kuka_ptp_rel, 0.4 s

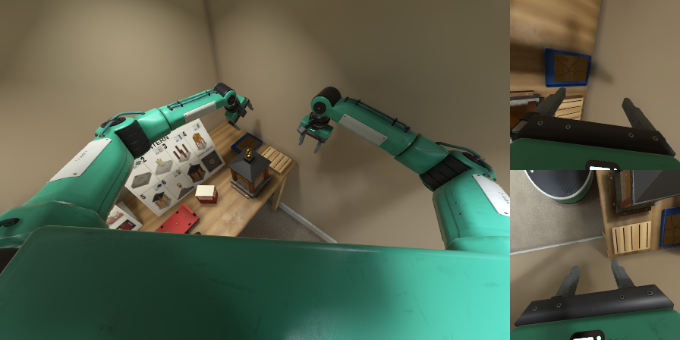R joints 63 37 -69 95 70 -96 89, 609 -192 260, -1 0 -100, 59 81 -1, 60. L joints 70 22 -80 63 69 -53 -84, 808 98 223, 40 -29 -87, 71 -50 50, 110. Torso joints 775. Base. Camera 127 4 802, 54 3 -84, 6 -100 0

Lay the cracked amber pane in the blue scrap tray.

END
